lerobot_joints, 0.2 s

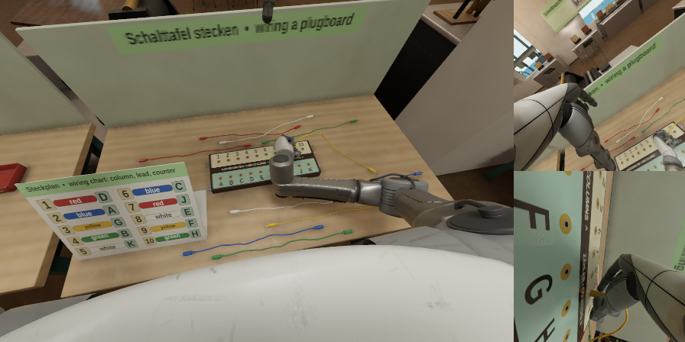R joints 25 37 -68 101 -27 -88 37, 583 -261 852, 30 -78 -55, 94 35 2, 4, tips 17 37 122, 19 65 123, 7 49 68, -11 47 60. L joints 117 32 -69 84 -98 95 -103, 553 -106 1361, 0 0 -100, -100 0 0, 73, tips 9 10 133, 16 -112 134, 6 -47 80, -11 -44 71. Torso joints 815. Base. Head -10 59. Camera 122 -14 1498, 50 -9 -86, -18 -98 0
{"right_j1.pos": 25.4, "right_j2.pos": 36.8, "right_j3.pos": -68.4, "right_j4.pos": 101.4, "right_j5.pos": -27.2, "right_j6.pos": -88.3, "right_j7.pos": 36.7, "right_grip.pos": 4, "right_thumb_x.pos": 17.4, "right_thumb_y.pos": 36.9, "right_thumb_z.pos": 121.9, "right_index_x.pos": 18.6, "right_index_y.pos": 64.8, "right_index_z.pos": 123.0, "right_middle_x.pos": 6.8, "right_middle_y.pos": 48.8, "right_middle_z.pos": 67.6, "right_ring_x.pos": -11.0, "right_ring_y.pos": 46.9, "right_ring_z.pos": 60.2, "left_j1.pos": 116.9, "left_j2.pos": 31.6, "left_j3.pos": -68.5, "left_j4.pos": 84.4, "left_j5.pos": -97.9, "left_j6.pos": 94.6, "left_j7.pos": -102.5, "left_grip.pos": 71, "left_thumb_x.pos": 8.7, "left_thumb_y.pos": 10.1, "left_thumb_z.pos": 133.0, "left_index_x.pos": 16.4, "left_index_y.pos": -112.2, "left_index_z.pos": 134.0, "left_middle_x.pos": 6.5, "left_middle_y.pos": -46.9, "left_middle_z.pos": 80.3, "left_ring_x.pos": -10.5, "left_ring_y.pos": -43.6, "left_ring_z.pos": 71.3, "t1.pos": 815.3, "forward.pos": 0.0, "left.pos": 0.0, "turn_left.pos": 0.0, "pan.pos": -10.4, "tilt.pos": 59.0}

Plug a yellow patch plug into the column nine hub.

{"right_j1.pos": 25.4, "right_j2.pos": 36.8, "right_j3.pos": -68.4, "right_j4.pos": 101.4, "right_j5.pos": -27.2, "right_j6.pos": -88.3, "right_j7.pos": 36.7, "right_grip.pos": 12, "right_thumb_x.pos": 16.5, "right_thumb_y.pos": 30.5, "right_thumb_z.pos": 122.0, "right_index_x.pos": 17.7, "right_index_y.pos": 71.0, "right_index_z.pos": 123.2, "right_middle_x.pos": 6.8, "right_middle_y.pos": 46.8, "right_middle_z.pos": 75.6, "right_ring_x.pos": -11.0, "right_ring_y.pos": 43.9, "right_ring_z.pos": 67.2, "left_j1.pos": 116.9, "left_j2.pos": 31.6, "left_j3.pos": -68.5, "left_j4.pos": 84.4, "left_j5.pos": -97.9, "left_j6.pos": 94.6, "left_j7.pos": -102.5, "left_grip.pos": 71, "left_thumb_x.pos": 8.8, "left_thumb_y.pos": 9.9, "left_thumb_z.pos": 133.1, "left_index_x.pos": 16.3, "left_index_y.pos": -112.5, "left_index_z.pos": 134.8, "left_middle_x.pos": 6.6, "left_middle_y.pos": -47.5, "left_middle_z.pos": 80.6, "left_ring_x.pos": -10.4, "left_ring_y.pos": -43.1, "left_ring_z.pos": 71.8, "t1.pos": 815.3, "forward.pos": -0.1, "left.pos": 0.0, "turn_left.pos": 0.0, "pan.pos": -10.4, "tilt.pos": 59.0}
